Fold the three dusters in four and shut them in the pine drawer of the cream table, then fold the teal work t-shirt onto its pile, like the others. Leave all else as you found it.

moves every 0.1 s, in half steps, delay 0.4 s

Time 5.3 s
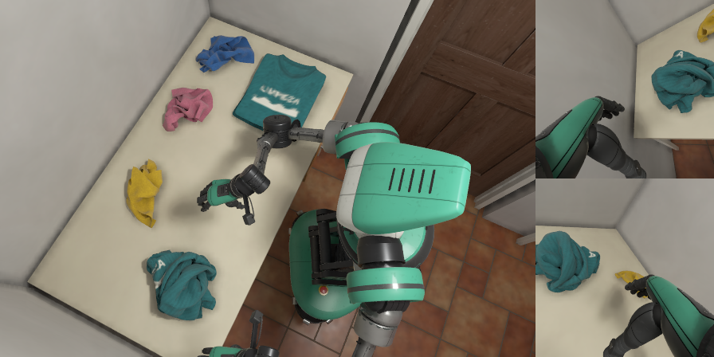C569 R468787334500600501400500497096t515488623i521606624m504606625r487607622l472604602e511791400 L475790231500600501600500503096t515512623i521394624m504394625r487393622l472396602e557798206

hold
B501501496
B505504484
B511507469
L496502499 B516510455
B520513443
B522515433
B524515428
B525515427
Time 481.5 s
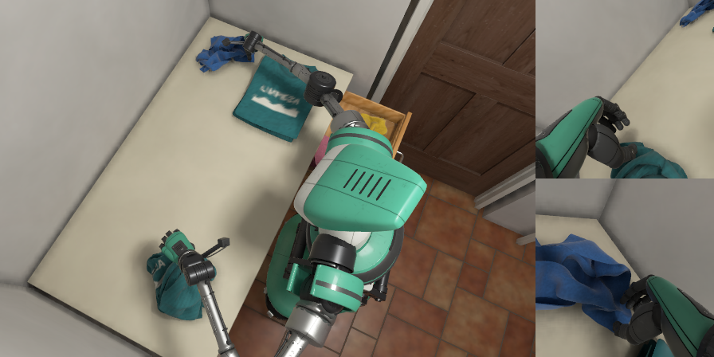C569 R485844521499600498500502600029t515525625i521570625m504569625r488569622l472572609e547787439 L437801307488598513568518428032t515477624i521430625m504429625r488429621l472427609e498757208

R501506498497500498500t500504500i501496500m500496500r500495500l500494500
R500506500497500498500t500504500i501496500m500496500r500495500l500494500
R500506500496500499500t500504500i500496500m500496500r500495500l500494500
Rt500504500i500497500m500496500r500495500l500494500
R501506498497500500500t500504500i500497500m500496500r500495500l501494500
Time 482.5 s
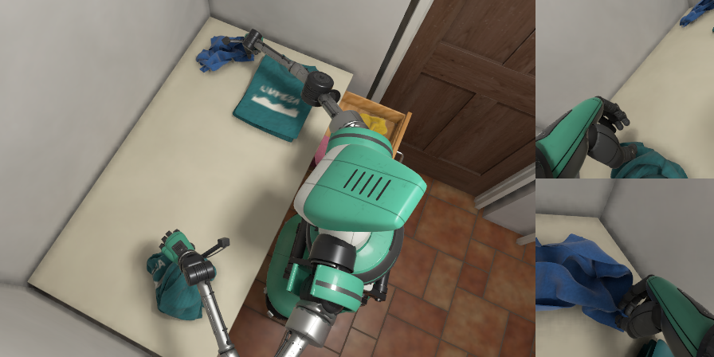C569 R484845521499600495500505600006t515536624i521558625m504556625r487553622l472554610e545786439 L437801307488598513568518428032t515477624i521430625m504429625r488429621l472427609e498757208

Rt500505499i500497499m500498499
R501510498t502521493i499489496m500494497
Rt504535485i498481492m500490495
Rt506544477i498476489m501487493
hold
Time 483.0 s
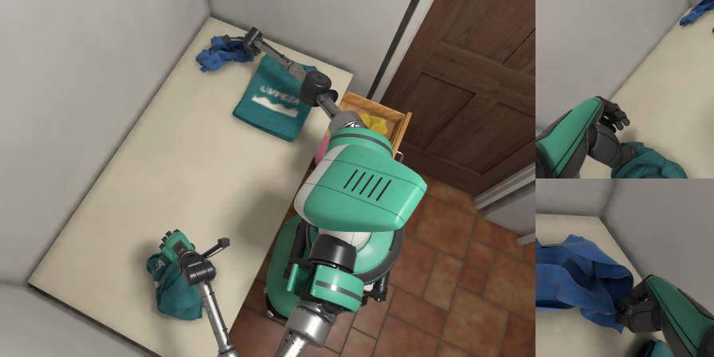C569 R484844521499600492500508600001t515537626i521555627m504551626r487548622l472549610e543785438 L437801307488598513568518428032t515477624i521430625m504429625r488429621l472427609e498757208

R500498500t506541478
R500494500
R498484499m503489494
R497468498i498477489
R496456499
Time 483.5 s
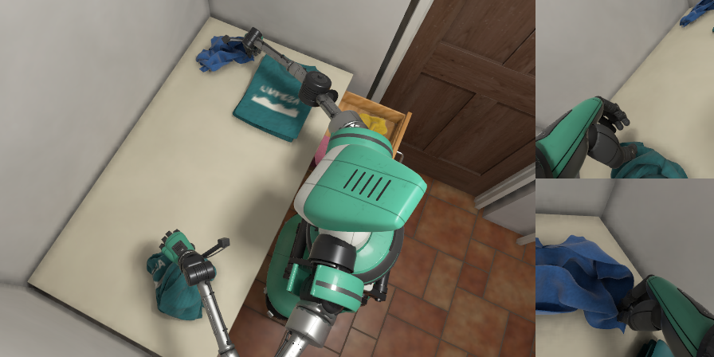C569 R484844521499600492500508600000t513541625i523552626m502549625r487547622l472549610e543785438 L437801307488598513568518428032t515477624i521430625m504429625r488429621l472427609e498757208

R496452499
R494452498
R494454498
R496456499
R497464500
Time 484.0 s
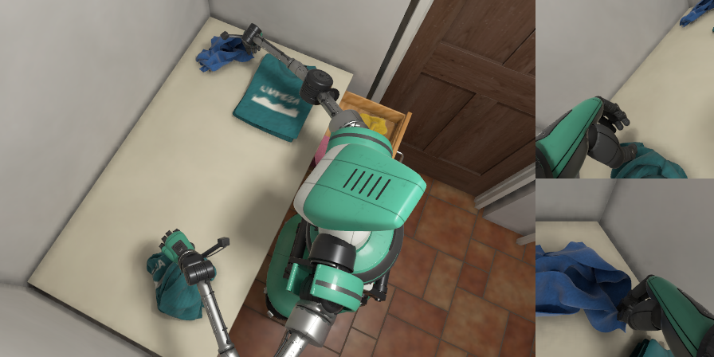C569 R484839521499600492500508600000t514543625i521553626m505551626r487547622l472549610e544783439 L437801307488598513568518428032t515477624i521430625m504429625r488429621l472427609e498757208

R497476500
hold
hold
R500500500
hold
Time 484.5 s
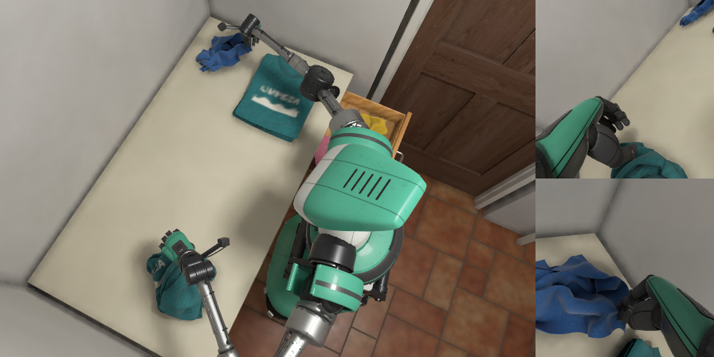C569 R482827521499600492500508600000t514543625i522553626m505551626r487547622l472549610e544779440 L437801307488598513568518428032t515477624i521430625m504429625r488429621l472427609e498757208

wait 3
R492478497506494502500 Lt500503500i500497500m500497500r500497500l500497500
R485456494510486503500 L500498500
R478430489518480503500 L500496500
R472412484521474506500 L502494501
R468404479524472505500 L500494503
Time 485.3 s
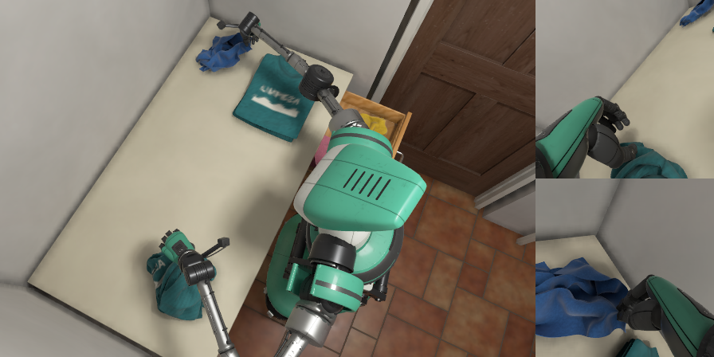C569 R482825521499600492500508600000t514543625i522553626m505551626r487547622l472549610e544779440 L437801307488598513568518428032t515477624i521430625m504429625r488429621l472427609e498757208

R468404476524472505500
R470406473522470507500e534480511 L498494503
R474408471522470507500 L498494503
R477410468524472508500 L499492504
R478412463524472508500 L499494504
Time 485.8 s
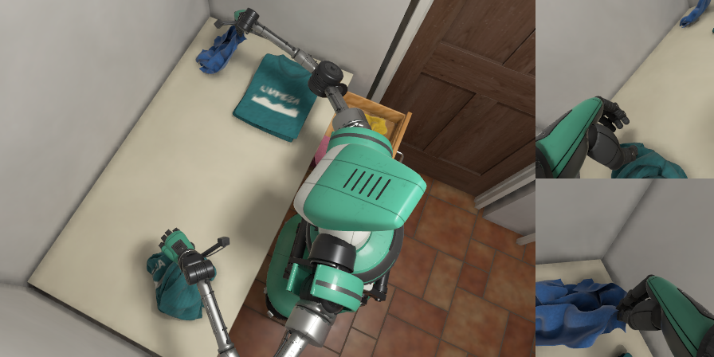C569 R476809519496600506484494598000t514543625i522553626m505551626r487547622l472549610e552777443 L437800307488598513568517428038t515480624i521427625m504427625r488426622l472424609e498757208

R482412461520472507500 L496494505505498494500
R483410460516474509500 L496492505510498490500
R484408455514476511500 L495492506514496485500
R484408451512478511500 L492492507515496484500
R484408448512478511500 L493492510515496484500
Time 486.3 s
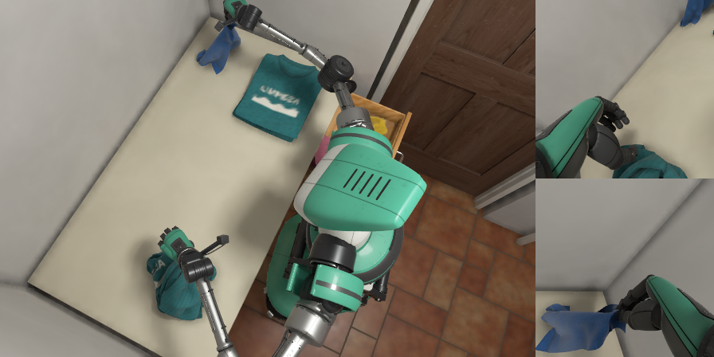C569 R468782511486595528458469585000t514543625i521553626m505551626r487547622l472549610e560773445 L437799308488598513568517428038t515480624i521427625m504427625r488426622l472424609e497756209

R483408445512476511500 L493492510516496485500
R483414442512476511500e497484500 L493492510516496485500
R483418440512478511500e496486499 L493490512515496484500
R482426437512478511500e496488499 L495490514515496484500
R482434434512476511500 L495492514516494482500
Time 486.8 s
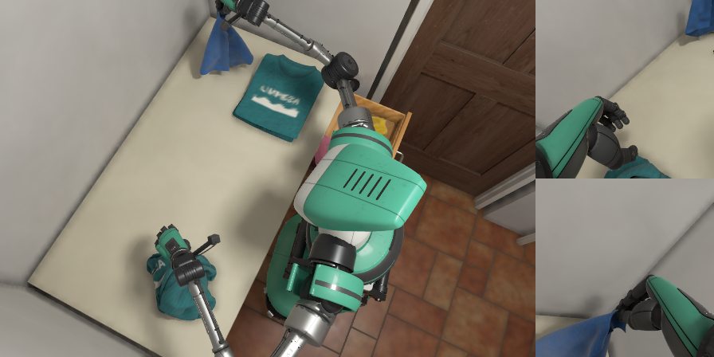C569 R464760500472589535446455571000t514543625i521552626m505551626r487547622l472549610e562770446 L436797310499597523571517432038t515480624i521427625m504427625r488426622l472424609e496756210

R481444431509476512500 L495492514519492482500
R484450428507476510500 L496490515523492482500
R484458421504474508500 L498492516526490482500
R486458415502474507500 L500492517526488482500
R488462409502474507500 L501492518527486480500
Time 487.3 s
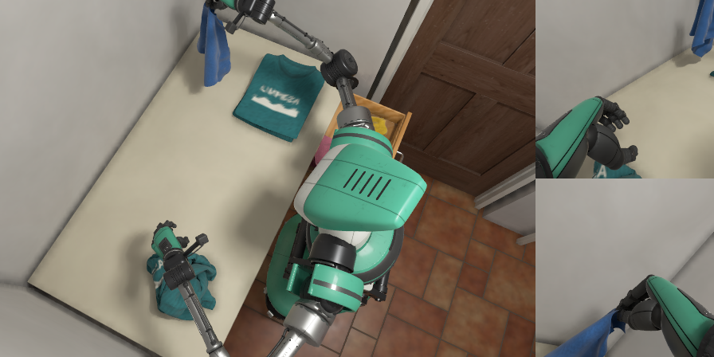C569 R458737483454581537437441551000t514542625i521552626m505551626r487547622l472549610e561767446 L434794314513592538577515438038t515480624i521427625m504427625r488426622l472424609e494756211

R491464406502474507500 L503492522527486480500
R491470401502474507500e487496498 L505492524527486480500
R491474398502474507500e487494498 L508494526529486482500e502502501
R493480400502474507500e485498496 L510494527529486482500
R494484401501474506500e484500495 L510492527528486483500
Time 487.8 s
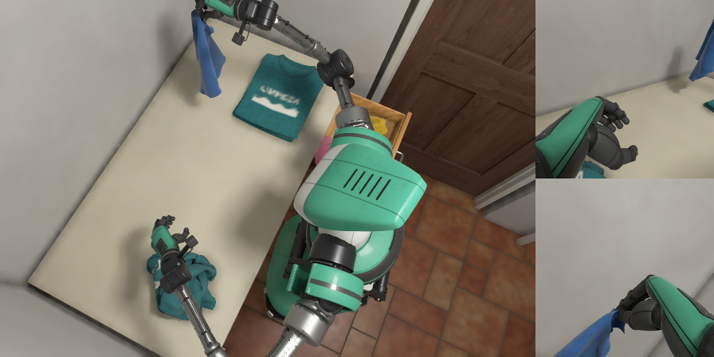C569 R454726463442576530433435535000t514542625i521552626m506551626r487547622l472549610e558766445 L434791319522579557584514448038t515480624i521427625m504427625r488426622l472424609e494758211

R495490404499476504500e484500495 L512498527528484483500
R497494408500478503500 L518500526526482485500e500500500
R496496425500482500500e485500496 L521498526521486488500e498522499
R498496446500488500500e482498494 L514496521516488492500e500548497
R501494456500490500500 L506496512514488495500e501552498
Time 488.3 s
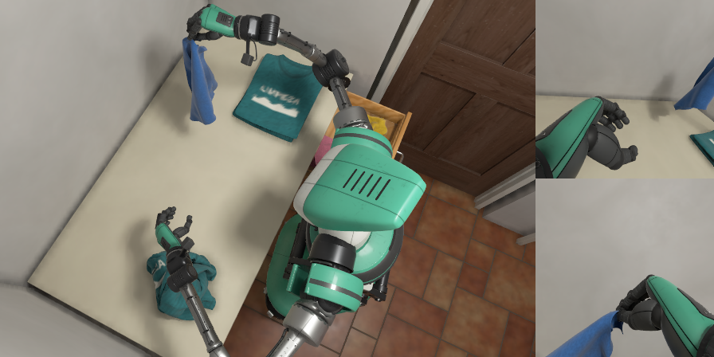C569 R451719434431571515431430515000t514542625i521551626m506551626r487547622l472549610e554765444 L436788327525555579593510464038t515480624i521427625m504427625r488426622l472424609e493759211

R501498458498490499500 L504498508514488495500e504536495
R503498450500488500500 L509496514515488494500
R502498434500486500500 L516496525519484492500
R502498424500484500500 L520496527523482490500
R501498431500486500500i498480490 L516494522522484491500
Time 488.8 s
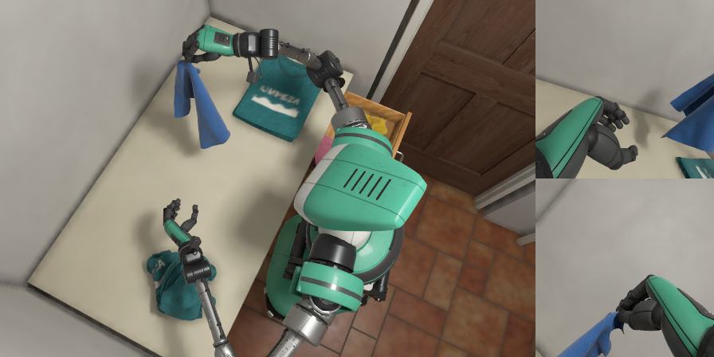C569 R450718416429570506430429506000t514542625i521551626m506551626r487547622l472549610e548765443 L439788334520539590597506475038t515480624i521427625m504427625r488426622l472424609e493766210

R503498445499490502500 L512494517518486493500
R503498470499494502500 L509496512511492496500
hold
hold
hold
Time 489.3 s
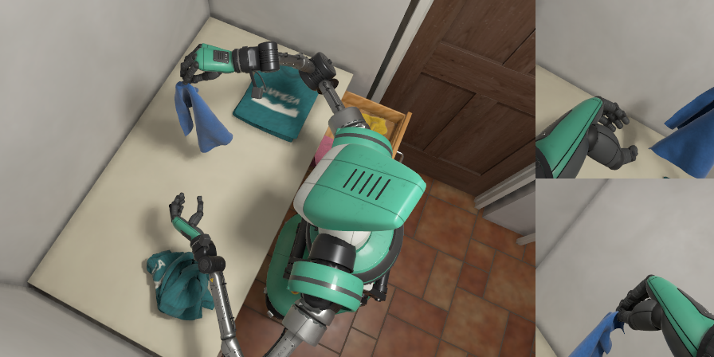C569 R450717398429571497429429496000t514542625i521550625m506551626r487547622l472549610e542764440 L443787339510522597599501490038t515480624i521427625m504427625r488426622l472424609e493778212

hold
hold
hold
R503498500
hold
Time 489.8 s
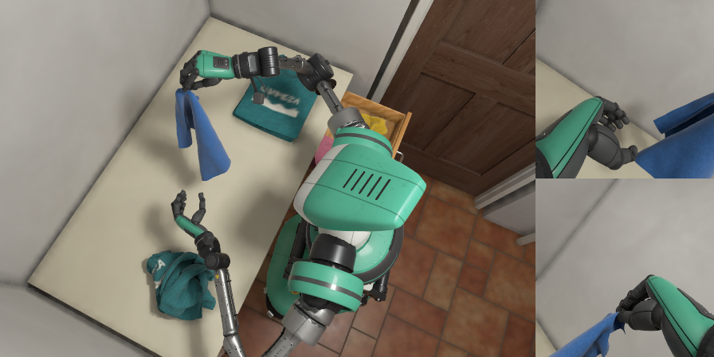C569 R450717394429570495430429495000t513542625i521550625m506551626r487547622l472549610e541764440 L444786341507517598600500493038t515480624i521427625m504427625r488426622l472424609e493782213

hold
hold
hold
hold
hold
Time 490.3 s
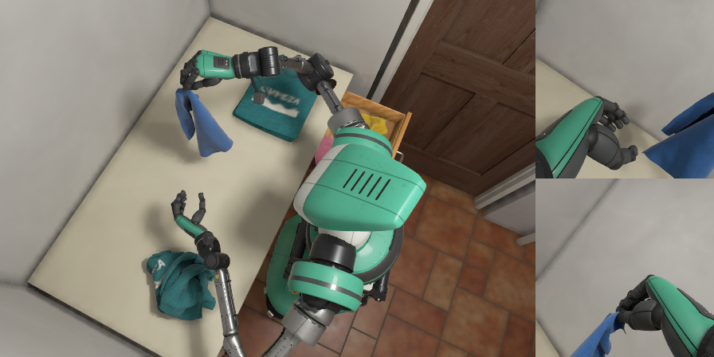C569 R451717394429570495430429495000t513542625i521550625m506551626r487547622l472549610e541764440 L444786341507517598600500493038t515480624i521427625m504427625r488426622l472424609e493782213

hold
hold
hold
hold
hold
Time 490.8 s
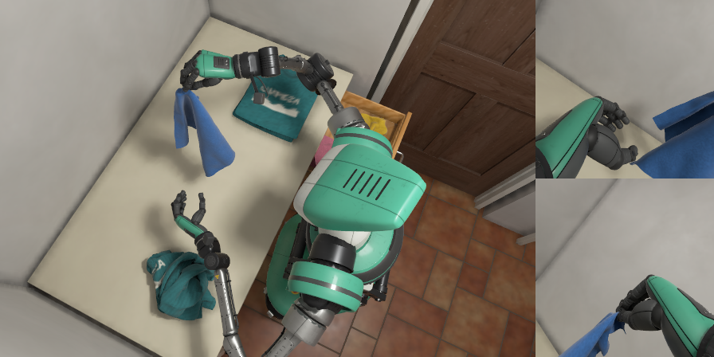C569 R451717394429570495430429495000t513542625i521550625m506551626r487547622l472549610e541764440 L444786341507517598600500493038t515480624i521427625m504427625r488426622l472424609e493782213

hold
hold
hold
hold
hold
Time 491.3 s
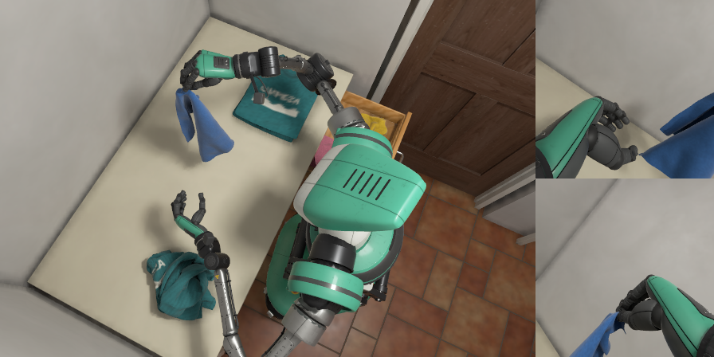C569 R451717394429570495430429495000t513542625i521550625m506551626r487547622l472549610e541764440 L444786341507517598600500493038t515480624i521427625m504427625r488426622l472424609e493782213

hold
hold
hold
hold
hold
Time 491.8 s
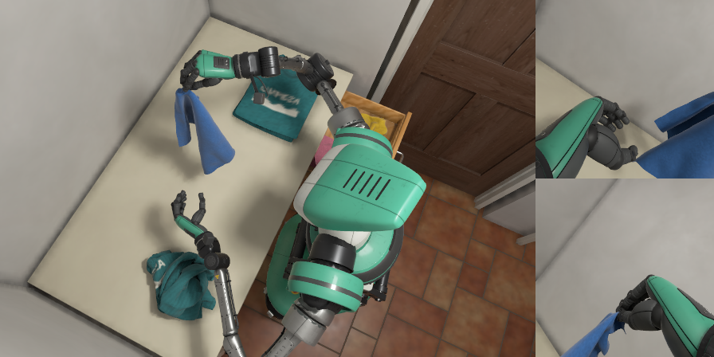C569 R451717394429570495430429495000t513542625i521550625m506551626r487547622l472549610e541764440 L444786341507517598600500493038t515480624i521427625m504427625r488426622l472424609e493782213

hold
hold
hold
hold
hold
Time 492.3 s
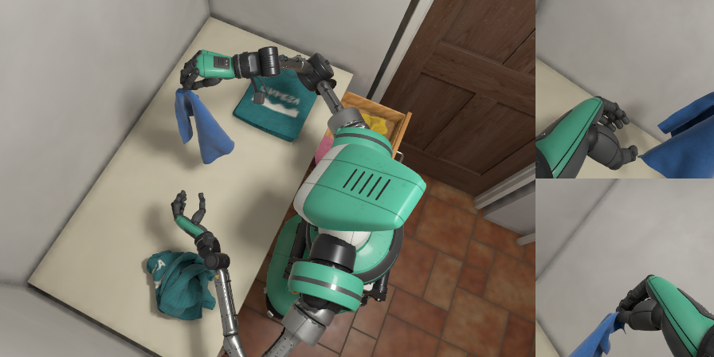C569 R451717394429570495430429495000t513542625i521550625m506551626r487547622l472549610e541764440 L444786341507517598600500493038t515480624i521427625m504427625r488426622l472424609e493782213

hold
hold
hold
hold
hold
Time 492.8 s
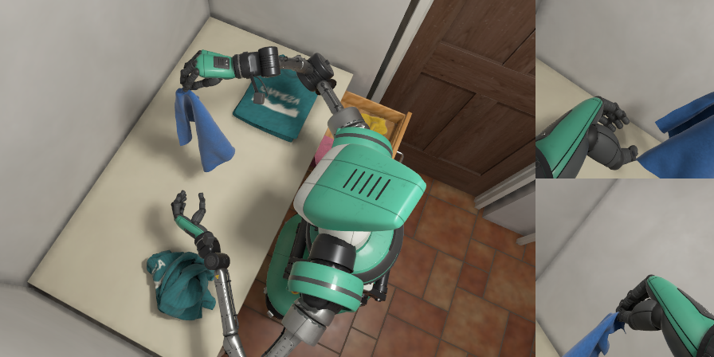C569 R451717394429570495430429495000t513542625i521550625m506551626r487547622l472549610e541764440 L444786341507517598600500493038t515480624i521427625m504427625r488426622l472424609e493782213

hold
hold
hold
hold
hold
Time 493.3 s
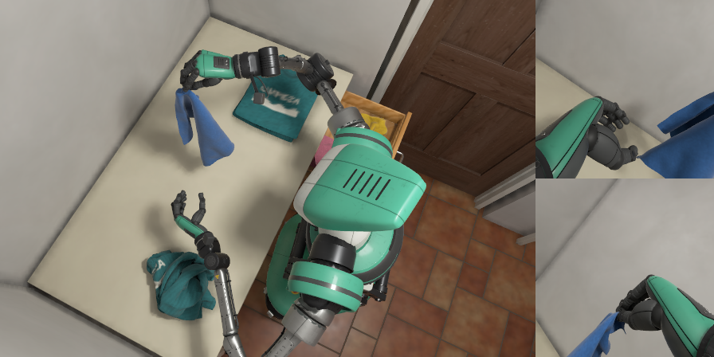C569 R451717394429570495430429495000t513542625i521550625m506551626r487547622l472549610e541764440 L444786341507517598600500493038t515480624i521427625m504427625r488426622l472424609e493782213

hold
hold
hold
hold
hold
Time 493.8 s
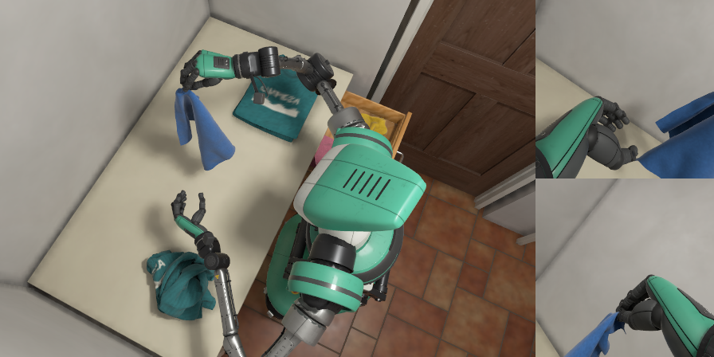C569 R451717394429570495430429495000t513542625i521550625m506551626r487547622l472549610e541764440 L444786341507517598600500493038t515480624i521427625m504427625r488426622l472424609e493782213

hold
hold
hold
hold
hold
